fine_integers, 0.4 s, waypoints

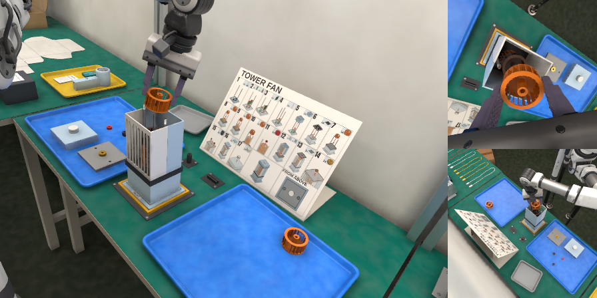R 542 -111 291, -12 24 -96, -48 84 27, 56. Base. Camera 36 -550 607, 74 38 -56, 52 -84 13
54225,-11114,29137,7835,-29570,-4060,5598,0,0,0

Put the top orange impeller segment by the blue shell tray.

53699,-10161,29367,8065,-30439,-88,5223,-14,8,0
